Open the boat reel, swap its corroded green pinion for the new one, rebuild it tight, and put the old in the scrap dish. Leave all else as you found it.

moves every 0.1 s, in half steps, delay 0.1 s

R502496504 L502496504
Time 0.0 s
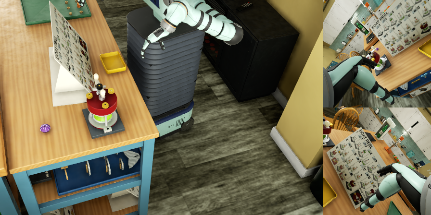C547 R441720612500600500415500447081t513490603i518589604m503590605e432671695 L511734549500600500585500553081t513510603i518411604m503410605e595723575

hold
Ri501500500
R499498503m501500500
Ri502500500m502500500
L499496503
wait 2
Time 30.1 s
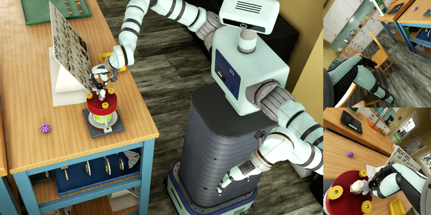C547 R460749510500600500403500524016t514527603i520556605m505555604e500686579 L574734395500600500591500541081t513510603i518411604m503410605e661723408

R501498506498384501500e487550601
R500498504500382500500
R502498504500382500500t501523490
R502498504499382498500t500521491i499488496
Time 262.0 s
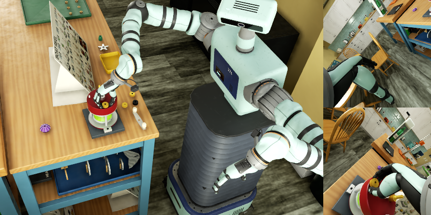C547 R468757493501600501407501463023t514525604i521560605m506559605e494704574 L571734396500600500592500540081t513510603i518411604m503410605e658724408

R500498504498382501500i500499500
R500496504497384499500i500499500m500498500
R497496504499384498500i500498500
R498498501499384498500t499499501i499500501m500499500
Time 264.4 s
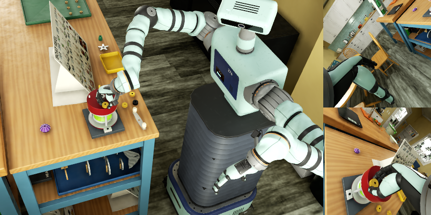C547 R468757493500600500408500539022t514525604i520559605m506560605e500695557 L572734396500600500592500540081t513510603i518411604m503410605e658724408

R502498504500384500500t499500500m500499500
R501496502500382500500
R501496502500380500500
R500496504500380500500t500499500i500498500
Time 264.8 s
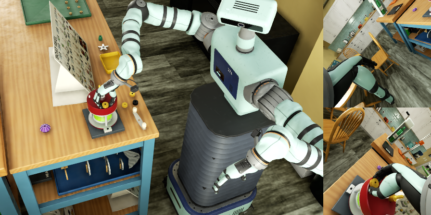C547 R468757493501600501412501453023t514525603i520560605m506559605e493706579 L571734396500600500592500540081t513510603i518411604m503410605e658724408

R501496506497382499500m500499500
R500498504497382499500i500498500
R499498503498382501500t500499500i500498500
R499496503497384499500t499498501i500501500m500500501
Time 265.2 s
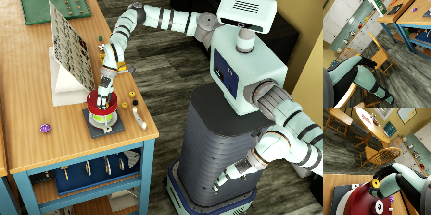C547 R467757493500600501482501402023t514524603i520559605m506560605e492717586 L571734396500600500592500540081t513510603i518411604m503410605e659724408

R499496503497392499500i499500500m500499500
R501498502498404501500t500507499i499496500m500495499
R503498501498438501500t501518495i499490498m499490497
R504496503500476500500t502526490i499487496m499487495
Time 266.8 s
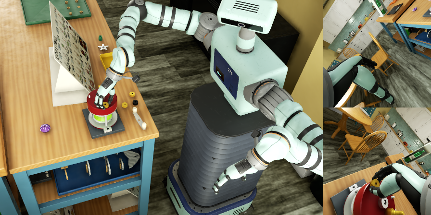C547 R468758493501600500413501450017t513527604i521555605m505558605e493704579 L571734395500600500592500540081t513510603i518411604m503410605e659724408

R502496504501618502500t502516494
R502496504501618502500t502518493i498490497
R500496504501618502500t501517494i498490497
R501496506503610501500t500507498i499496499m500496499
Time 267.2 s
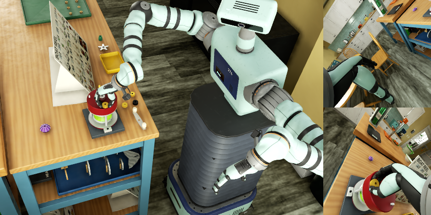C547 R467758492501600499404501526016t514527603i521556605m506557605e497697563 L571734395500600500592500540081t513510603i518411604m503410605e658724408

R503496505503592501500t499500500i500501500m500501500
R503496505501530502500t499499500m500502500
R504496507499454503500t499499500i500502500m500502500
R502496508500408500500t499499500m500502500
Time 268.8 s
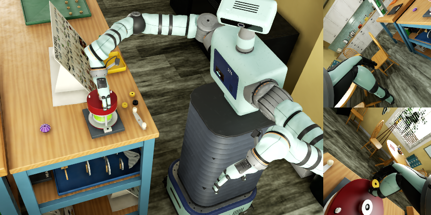C547 R467758493501600500540500408019t513525604i520557605m506558605e492722576 L571734396500600500592500540081t513510603i518411604m503410605e658724408

R504496503501546502500t503526489i498487496m499487495
R505496504501592502500
R504494503500610500500t502525489
R504496503498616501500t502524490
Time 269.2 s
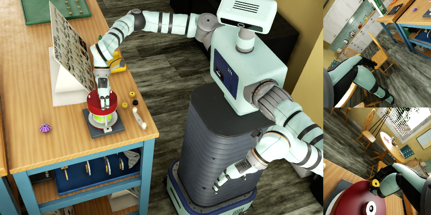C547 R467758493500600501484501401015t514527604i520555605m505556605e492716585 L572734396500600500592500540081t513510603i518411604m503410605e659724408

R504496503498618501500t501521491i499490497m500489496
R504496503498616501500t501519493i499491498m500490497
R502496504498618501500t501516494i499492498m500491497
R502496504501618502500t500513495i498493498m500492497e516444413
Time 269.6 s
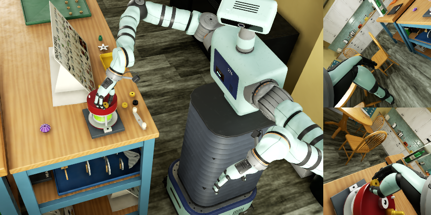C547 R468758493501600500413501450016t513528604i521555605m505557605e493704579 L571734395500600500592500540081t513510603i518411604m503410605e658724408

R501496502501618502500t500510497i499495498m500494498
R502496504501618502500t499508497
R501496506501618502500t500508498i499496499m500495499
R501496506502610504500t500503499i499498500m500498499
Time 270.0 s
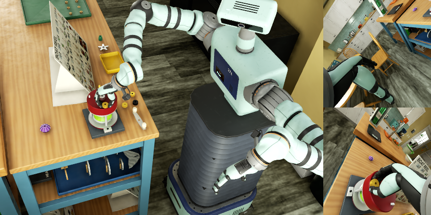C547 R467758492501600499407502537017t513527604i521556605m505557605e500694556 L571734395500600500592500540081t513510603i518411604m503410605e658724408

R503494505502594504500t500501500i499500500m500501500
R503494505501530502500t499500500i500501500
R502496508501454502500t499499500i500502500m500502500
R503498510500410500500t499498500i500502500m500502500
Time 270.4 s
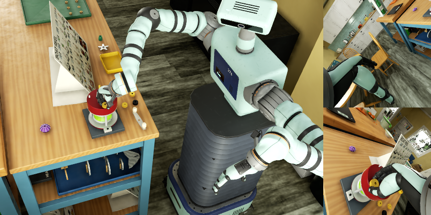C547 R467758492500600500417500556021t514525604i520558605m505558605e503693551 L571734395500600500592500540081t513510603i518411604m503410605e658724408

R502496508500390500500
R500496504498384501500i500501500m500499500
R501498502497384499500
R501498502500382500500
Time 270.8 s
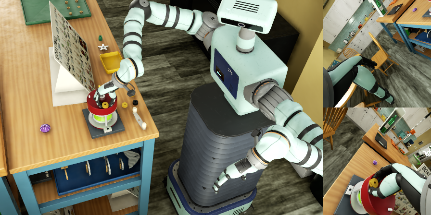C547 R468758493501600500404501474023t513524604i520560605m505559605e494700573 L571734396500600500592500540081t513510603i518411604m503410605e658724408

R500496504500382500500i500499500
R500496504497382499500
R500498504497382499500i500498500
R499498503497384499500i500499500
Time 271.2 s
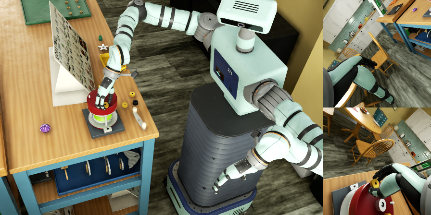C547 R467758493500600502461502408023t513524604i520559605m505559605e492712586 L571734396500600500592500540081t513510603i518411604m503410605e659724408

R498498501497384499500
R501498502498390501500t500503499i499497499m500497499
R503496501498404501500t501513497i499493499m500493498
R503496501497438499500t502522492i498489497m500489496
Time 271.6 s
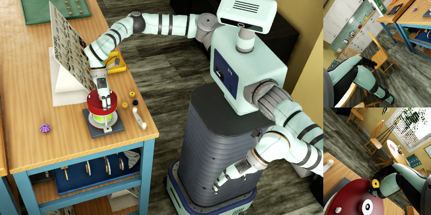C547 R467758493500600500540500408019t513525604i520557605m505557605e492722576 L571734396500600500592500540081t513510603i518411604m503410605e658724408

R504496503498476501500t502525489i498488496m499488495
Rt502526489i499488496m499488495
Rt501523491i499489497m499489496
R503496501502502499500t500516494i499493498m500492497
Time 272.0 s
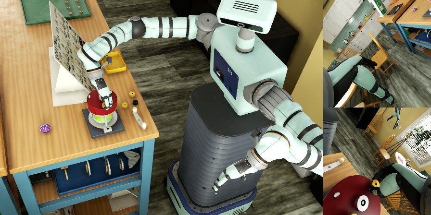C547 R467758493500600500550500413016t514527604i520555605m504556604e492722573 L571734396500600500592500540081t513510603i518411604m503410605e659724408

R503496501502532499500
R503496501501570502500e497480560
R501496502501596502500t500518493
R501496502500610500500
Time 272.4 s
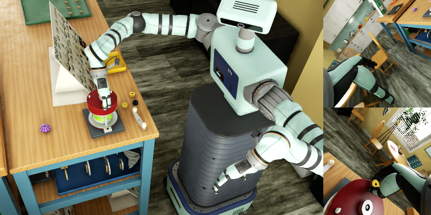C547 R467758493500600501505501400016t513526604i520555605m505556604e492718583 L572734396500600500592500540081t513510603i518411604m503410605e658724408

R501496502498614501500t501519493i499492498m500491497
R503496501498616501500t501520493
R501496502498618501500t502521492i499491497m500489496
R501496502498618501500t502519493m500489496
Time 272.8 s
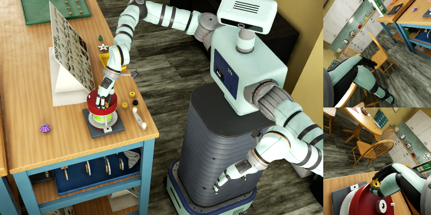C547 R468758493501600500426501432016t512527604i520555605m505557605e493704582 L572734395500600500592500540081t513510603i518411604m503410605e658724408

R502496504500618500500t502517494i499492498
R500496504500618500500t502516494m500490496
R500498504501618502500t501516495m500490497
R500496504503616501500t500513496i499494499m500492498
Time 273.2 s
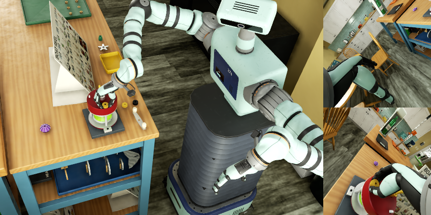C547 R467758492500600499401500516016t513527604i520555605m506557605e498694562 L571734395500600500592500540081t513510603i518411604m503410605e658724408

R503496505502608499500t500506498i499497499m500497499
R503496505500594500500t500501500i500501500m499501500
R503496505500530500500t499500500i500501500m499502500
R505498506500454500500t500499500i500502500m500502500
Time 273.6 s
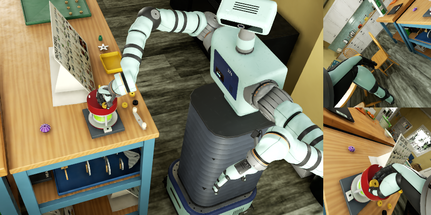C547 R467758492500600500426500567020t513525604i521556605m505558605e505692546 L571734395500600500592500540081t513510603i518411604m503410605e658724408

R504498507500410500500t500499499i500502500m500503500
R503498505499390498500i500502500m500501500
R501498502499382498500
R503498501499382498500m500499500
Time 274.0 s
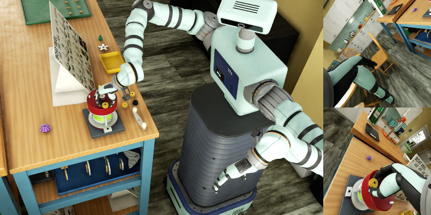C547 R468758493500600500400500496023t513524604i521559605m505559605e496696567 L571734396500600500592500540081t513510603i518411604m503410605e658724408

R501498502499382498500t500498501
R500496504497380499500t499497501
R500496504497382499500i499499500
R499496503497382499500t500499500
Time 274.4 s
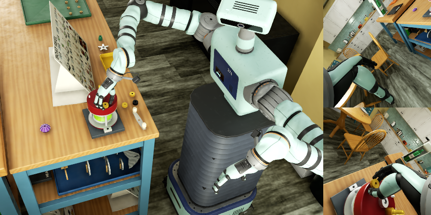C547 R468758493501600502441502419025t513521604i521559605m505559605e493708585 L571734396500600500592500540081t513510603i518411604m503410605e658724408

R499496503497382499500
R496496502497384499500t500501500i500498500
R498498501497392499500i500499500
R501498502497406499500t501510498i499495499m500495499
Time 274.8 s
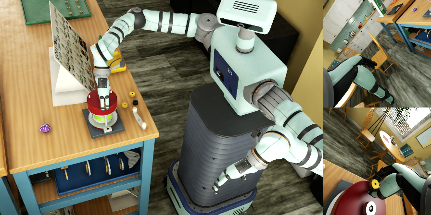C547 R467758493500600501524501403024t513522604i520558605m505559605e491720579 L571734396500600500592500540081t513510603i518411604m503410605e658724408

R504496503498470501500t500501500i500499500m500499500
R504498503500546500500t500501500i500499500m500499500e500484534
R503496505500592500500t501511497i500494499m500496499
R505496504499610503500t502522492i499489497m500490496
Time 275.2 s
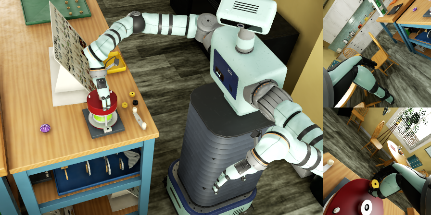C547 R467758493501600501506501400020t513524604i520556605m505557605e492717583 L571734396500600500592500540081t513510603i518411604m503410605e659724408

R504498503499616503500t503525490i498487496m499488495
R503496501498616501500t503522491m499487494
R503496501498616501500t503522491i498486495m499485494
R501496502498618501500t503521492i498487496
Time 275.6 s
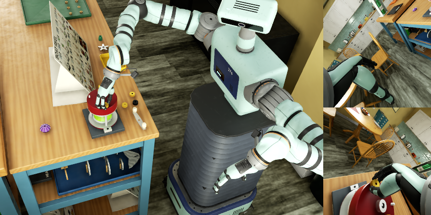C547 R468758493501600500427501432015t513528603i520554605m505557605e494703582 L572734395500600500592500540081t513510603i518411604m503410605e659724408

R501496502500618500500t502519493i498488496m500487495
R502496504501618502500t502516494i498491497m500490497
R502496504502618504500t501513496i498492498m500492498e537456384 Le497500499
R502496504503616501500t500510497i499494498m500494498
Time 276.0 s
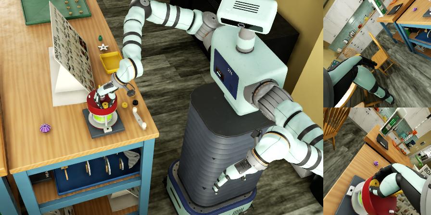C547 R467758492501600499401501516016t514527604i520555605m505556605e499693561 L571734395500600500592500540081t513510603i518411604m503410605e658724408

R503496505503608501500t500504499i500497499m500497499
R503496505503594501500t499500500i500499500m500500499
R503496505501530502500t499500500i500501500m500501500
R504496507501454502500t499499500i499502500m500502500
